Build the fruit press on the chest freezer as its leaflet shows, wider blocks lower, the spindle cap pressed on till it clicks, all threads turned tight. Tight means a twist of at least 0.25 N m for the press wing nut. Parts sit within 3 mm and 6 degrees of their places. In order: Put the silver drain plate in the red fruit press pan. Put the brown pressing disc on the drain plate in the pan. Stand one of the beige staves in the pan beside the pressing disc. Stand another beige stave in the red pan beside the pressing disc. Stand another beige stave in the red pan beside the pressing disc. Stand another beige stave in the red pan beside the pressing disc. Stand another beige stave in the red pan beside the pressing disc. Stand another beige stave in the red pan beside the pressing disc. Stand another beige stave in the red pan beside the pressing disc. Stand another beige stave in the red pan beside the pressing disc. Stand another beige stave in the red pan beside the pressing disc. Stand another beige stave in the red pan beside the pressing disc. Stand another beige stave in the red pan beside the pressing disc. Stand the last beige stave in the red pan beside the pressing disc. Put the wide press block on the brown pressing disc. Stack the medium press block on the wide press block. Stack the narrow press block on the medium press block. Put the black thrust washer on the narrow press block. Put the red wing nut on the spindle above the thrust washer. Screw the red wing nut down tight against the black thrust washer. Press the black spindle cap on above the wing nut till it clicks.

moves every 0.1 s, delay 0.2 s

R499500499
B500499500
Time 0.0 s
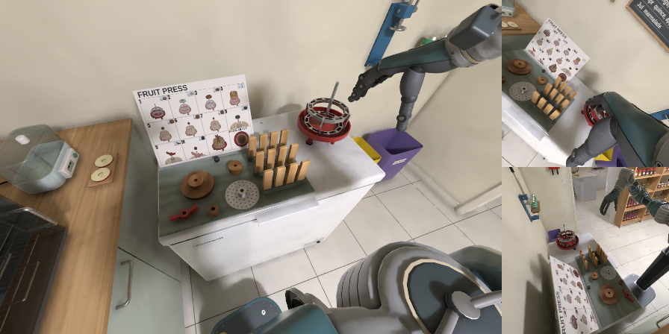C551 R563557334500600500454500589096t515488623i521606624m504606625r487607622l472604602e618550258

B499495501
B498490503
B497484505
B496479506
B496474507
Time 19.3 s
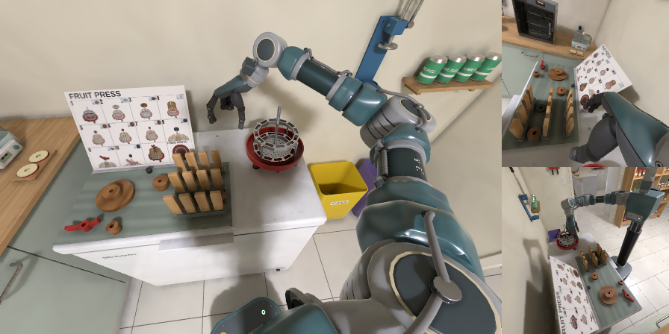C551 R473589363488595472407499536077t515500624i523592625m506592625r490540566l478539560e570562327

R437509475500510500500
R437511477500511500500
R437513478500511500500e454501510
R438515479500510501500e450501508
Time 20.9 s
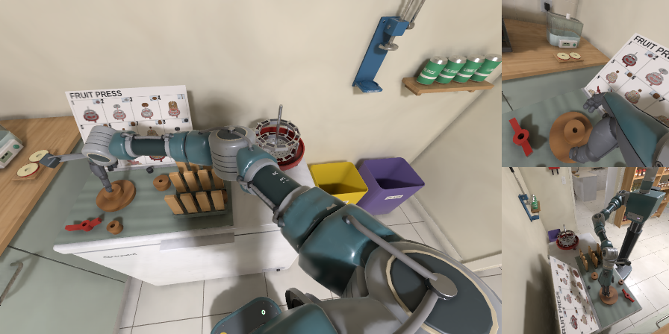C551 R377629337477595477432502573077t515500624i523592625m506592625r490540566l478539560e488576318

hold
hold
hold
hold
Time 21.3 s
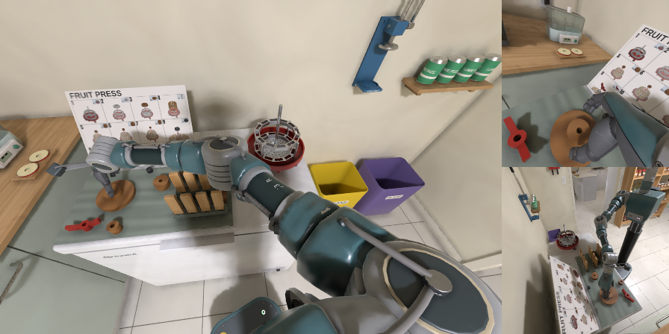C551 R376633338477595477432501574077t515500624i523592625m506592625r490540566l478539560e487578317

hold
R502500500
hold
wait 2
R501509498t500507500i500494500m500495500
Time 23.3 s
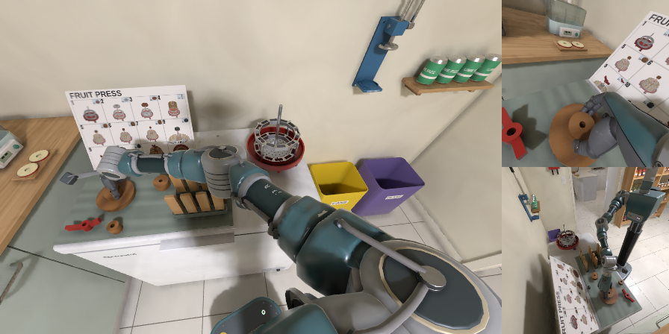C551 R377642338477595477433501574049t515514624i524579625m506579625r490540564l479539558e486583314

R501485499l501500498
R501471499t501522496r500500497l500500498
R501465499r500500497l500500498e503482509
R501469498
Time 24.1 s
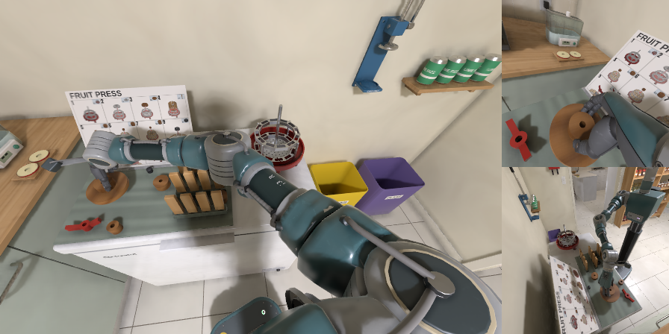C551 R377628338477595477433501574048t515515624i524579626m506578625r490540558l479540553e488576318

R503498499
R512493503
R525487508r499501499l500501499
R540480513500499500500
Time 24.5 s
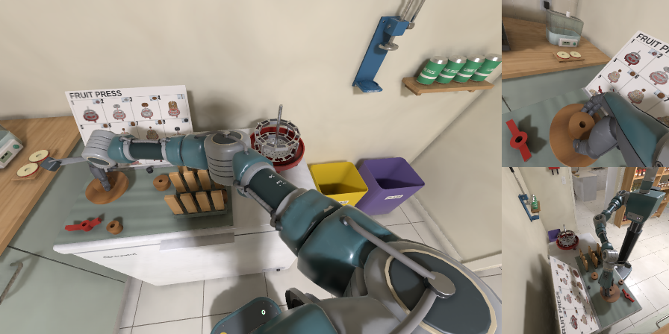C551 R378628338477595477432501574048t515515624i524579626m506578625r490541557l478541552e490576320

R552474517500497500500e551490527
R558471520500495500500e557487525
R560470520500494500500e558487520
R559470519499493500500e557488514
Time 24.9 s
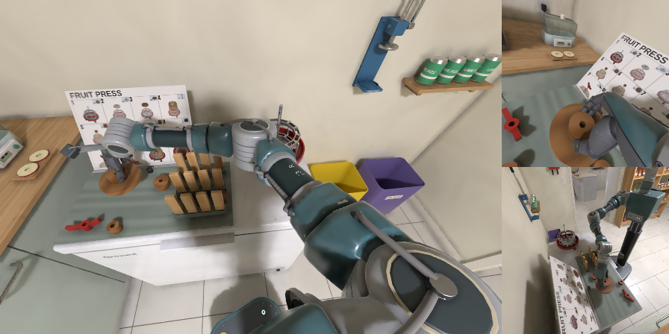C551 R396619345477595478431500572048t515515624i524579626m506578625r490542556l478542551e511572330

R559470519499493500500e555489509
R559470519500492499500e551489505
R559470519500491499500e550490501
R559470519499491500500e547490498
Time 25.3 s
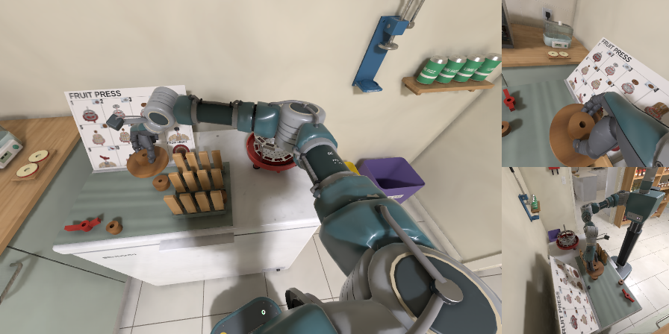C551 R421606353479595476424499565048t515515624i524579626m506578625r490542556l478542551e535567335

R559470520499491500500e542490496
R559471520500491500500e538492494
R558471520500491500500e536491492
R559471520499491500500
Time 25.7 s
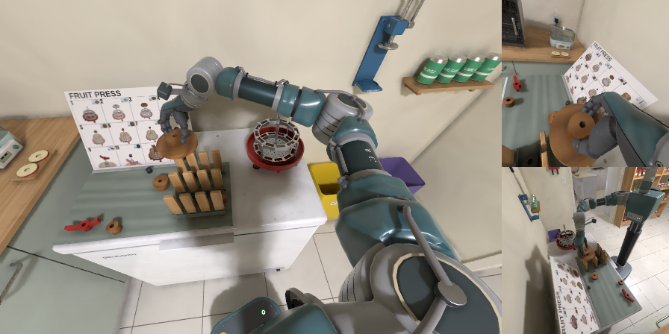C551 R446594362482595474416499554048t515515624i524579626m506578625r490542556l478542551e554563333

R560471520499491499500t503522496r500501500
R560472520500492499500
R560473520500492500500
R560475520500492500500
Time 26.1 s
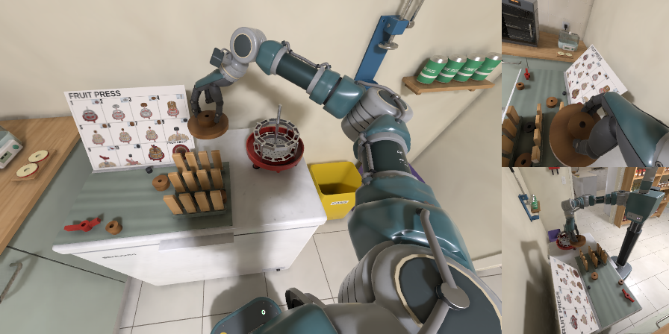C551 R472582371486595472410499543048t515515624i524579626m506578625r490542556l478542551e566559329

R561477520500493500500e511489496
R562479521499494500500e509488496
R562483520499495500500e504489497
R556494518
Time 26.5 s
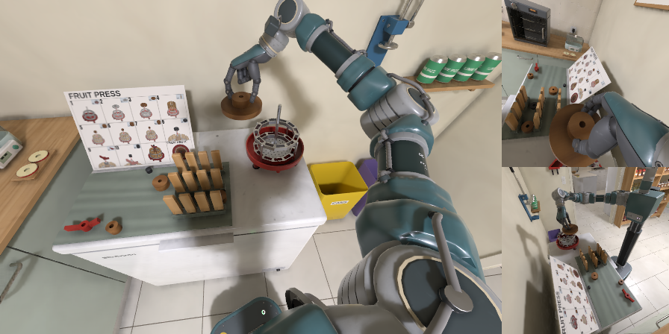C551 R498572381488595471406498533048t516515624i524579626m506578625r490543556l478542551e572555326

R547504515500498499500
R530514509
R513518503
R503513500
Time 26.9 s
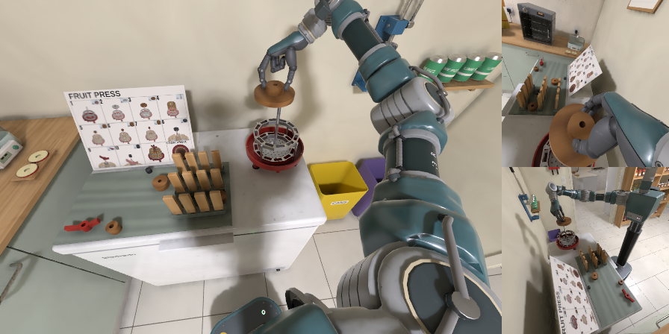C551 R520571389489595470404498529048t516515624i524579626m506578625r490543556l478542551e574554325

hold
hold
hold
R500499498
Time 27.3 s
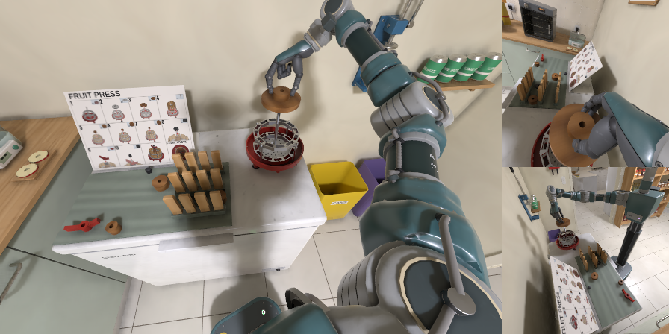C551 R522576390490595470404499529048t516515624i524579626m506578625r490543556l478542551e574555325

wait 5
R498498497
hold
hold
R499499497
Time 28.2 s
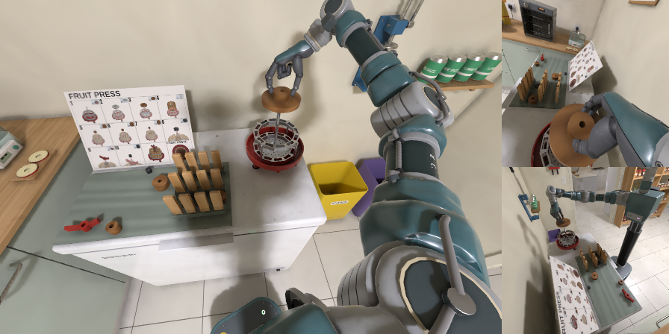C551 R522576389490595470404499529048t516515624i524579626m506578625r490543556l478542551e574555325

hold
Rt501523496
R500501499
R500503499
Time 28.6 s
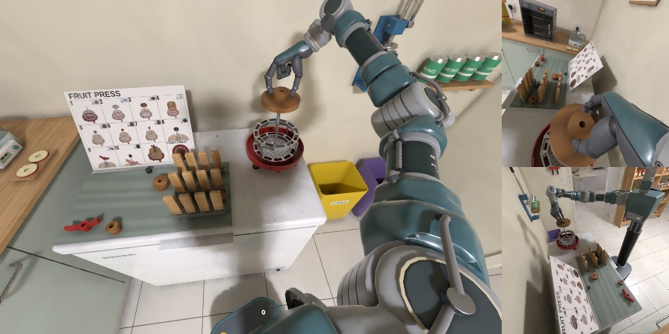C551 R522576389490595470404499529048t516515624i524579626m506578625r490543556l478542551e575555325

R499505498
R499506498
R500506498
R500508498501500501500
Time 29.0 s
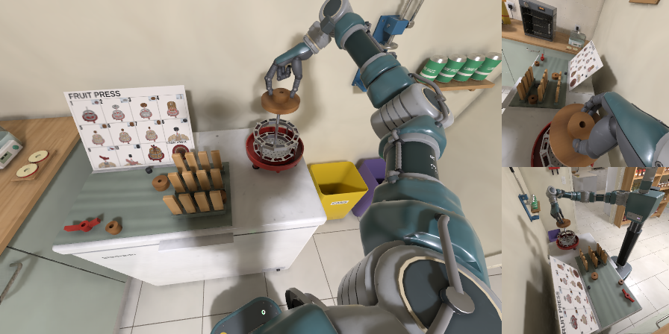C551 R522578389490595470404499529048t515515624i524579626m506578625r490543556l478542551e575557325

R500516498
R499526498
R499535498e504511496
R500540498
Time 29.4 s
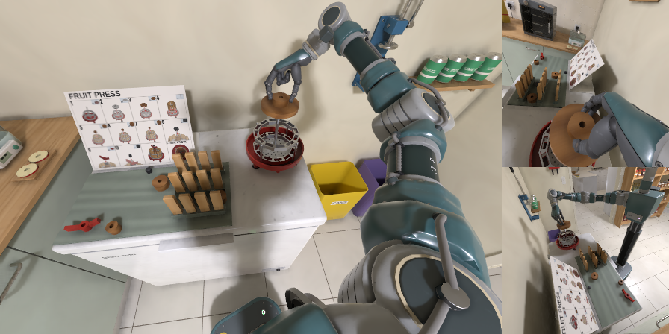C551 R522584389489595471404498529048t515515624i524579626m506578625r490543556l478542551e577560324

R500541498
R499541498
R499541498
R499539498
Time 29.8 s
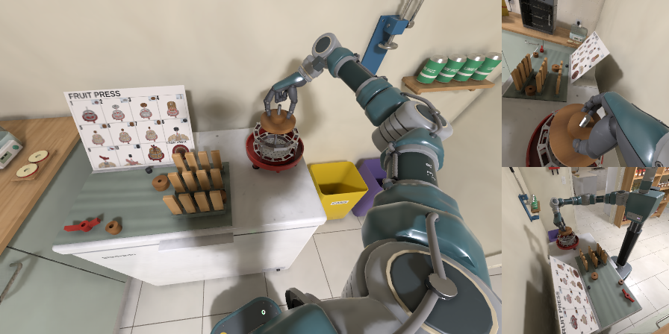C551 R522602390489595471404498530048t515515624i524579626m506578625r490543556l478542551e578566322

R500530498
R500521498
R499510498
hold
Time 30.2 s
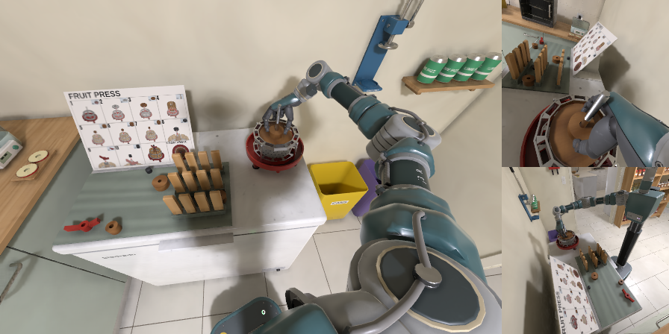C551 R522617389488595471405497530048t515515624i524579626m506578625r490543556l478542551e577571321

hold
R500498498
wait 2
R500498498
hold
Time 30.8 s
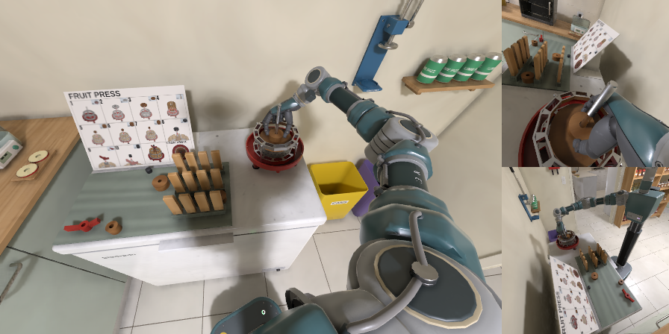C551 R522619389488595471405497530048t515515624i524579626m506578625r490543556l478542551e577571321

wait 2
Rt501511499i499494500m500494499
R500499498t501500500i500499500m500499500
Rt500499500i500501500m500501500
Rt500499500i500502500m500502500
Rt500499500i500502500m500502500
Rt500496500i500504500m500504500r500499502l500499501
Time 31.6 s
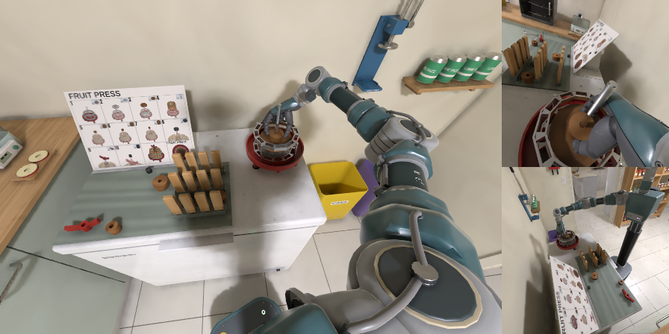C551 R522619389488595471405497530052t515513624i524580626m506580626r490543556l478542551e577571321

R499500499t500491500i500509500m500509500r500500504l501498503
Ri500507500r500499503l501498506
Rr500499506l501499503
Rl500500502
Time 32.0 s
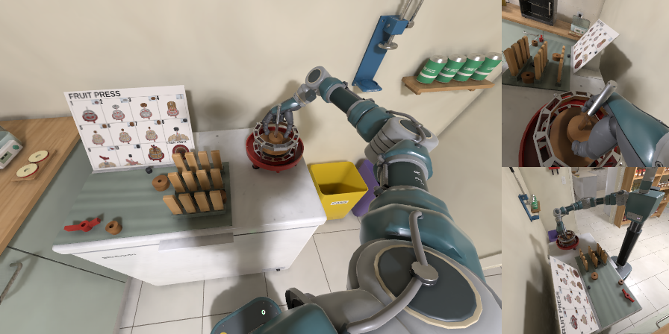C551 R522619390488595471405497530064t515507625i524587626m506586626r490542559l478541553e577572322

Rr500500503l500500502
Rr500500502
Rr500500502
Rl500500502
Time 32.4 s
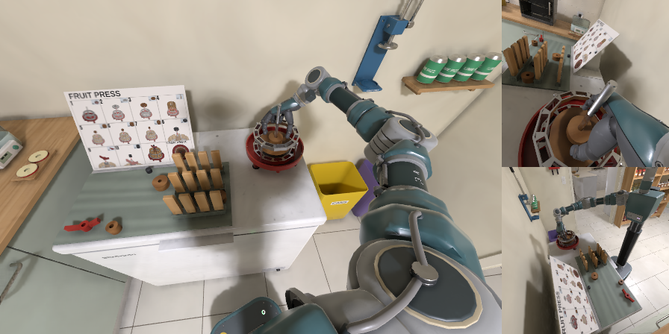C551 R522619390488595471405497530070t515504624i524589626m506589626r490541564l478540558e577572322

hold
R500492498t500505500i500497500m500494500r500499501l501499502
R500481498t500511500i500491500m500489500
R500465498t500512500i500490500m500488500e501485503
R499450497t500511500i500490500m500488500
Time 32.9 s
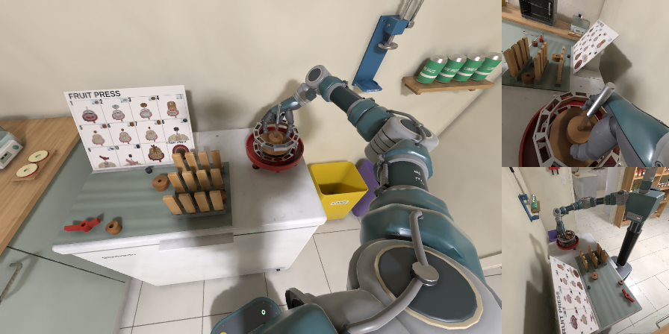C551 R522616390488595471405497530061t515508624i524585626m506584626r490540566l479539560e577570322

R499441497t500510500i500489500m500489500
R499440498t500509500i500494500m500494500
R492447495501503500500t500503500i500493500m500496500
R480459490502507500500t500503500
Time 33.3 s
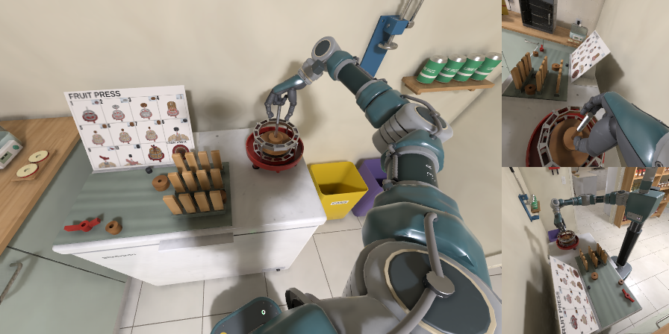C551 R522593389489595471404497530035t515521625i524572626m506570626r490540566l479539560e578562323

R466472484503514498500t500502499i499496499m500497499e512492492
R452485478505523497500t501509498i499494498m500495498r500500498l500501498e515493491
R445497473506529496500t500502500i500500499m500500499r500501500l500500499e513497491
R445506473506531495500m500501501r500500501l501500500e505496497
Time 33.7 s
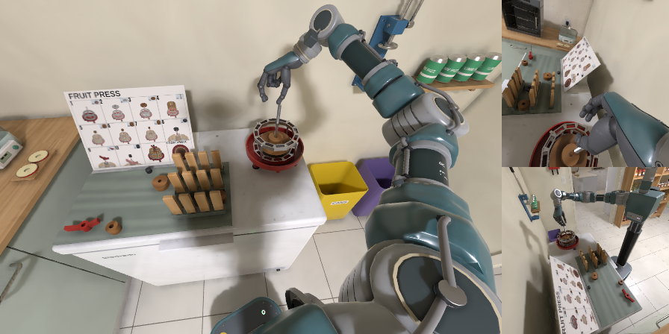C551 R509580384487597478413499549026t515526624i523567625m506567625r490540566l479539559e582558320

R447514475506532494500i500503501r500500501l500500501e491497506
R448520476506533493500i500501501
R449526477505533493500t500499500
R451534478504533493500
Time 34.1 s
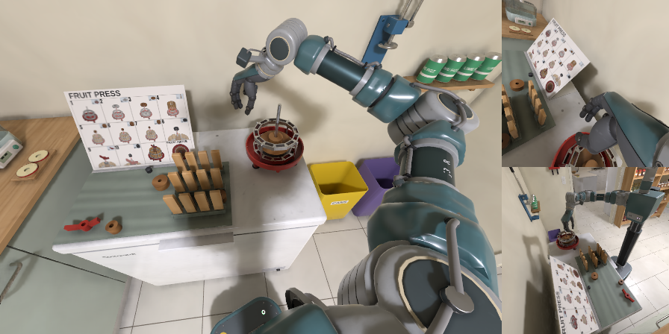C551 R486586374490599492444501583027t515526624i524569625m506568626r490540566l479539560e579557323

R457541481503529493500
R468547486502522494500
R480545491501515496500e468517508
R492536494e486514502
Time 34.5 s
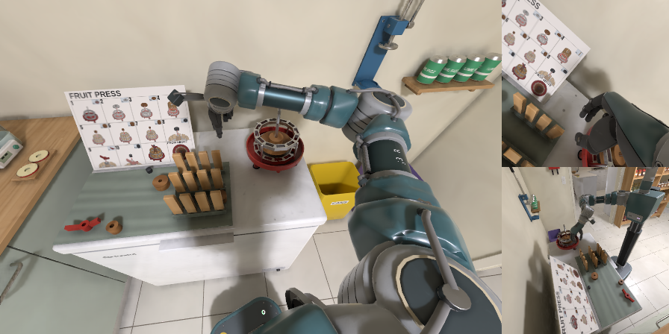C551 R469603367498600499482501598028t515525624i524569626m506568626r490540566l478539560e558562332

R498522497e495508500
R500509498
hold
hold
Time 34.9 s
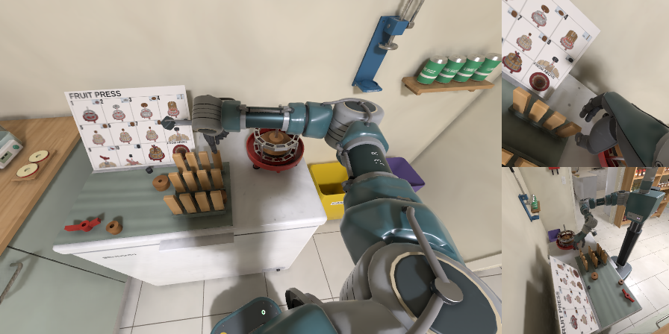C551 R467614365499600499489501599028t515525624i524569626m506568626r490540566l478539560e554566332

hold
hold
R499500500
hold
hold
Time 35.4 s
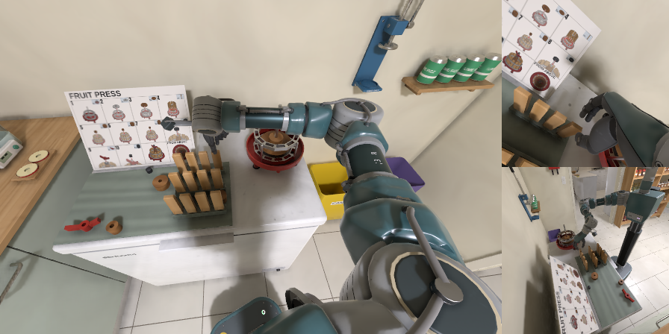C551 R467614365499600499488501599028t515525624i524569626m506568626r490540566l478539560e554566332

hold
R499507498t500505500i500494500m500494500
R499515498
R499517499t500505500i500494500m500494500
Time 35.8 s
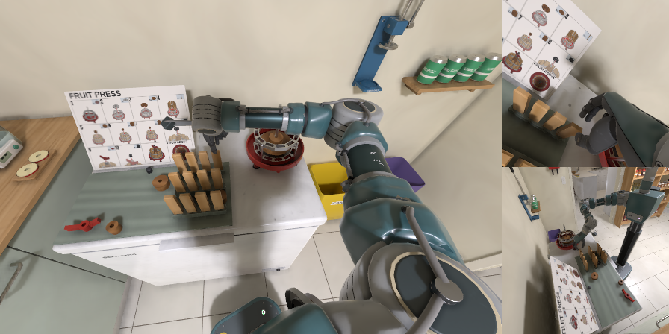C551 R467614366499600499488501599028t515525624i524568626m506568626r490540566l478539560e554567332

R499514499t500504500i500494499m500494499
R500508498t500504500i500494500m500494500
R500502499t500504500i500495500m500494500
R500500499t500504500i500495500m500495500
